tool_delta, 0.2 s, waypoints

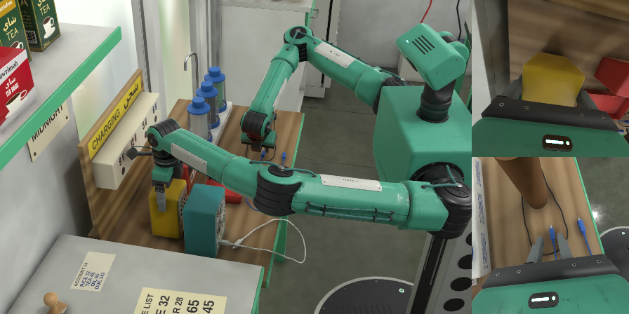R 95 1103 1570, 15 82 55, 96 1 -26, 29. L -188 1017 1212, -3 100 0, 20 1 98, 95. Base. Camera 1148, 0 59 81, 100 -1 0

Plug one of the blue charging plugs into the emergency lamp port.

R500501500500500500500 L500521491500500491490 B500500500
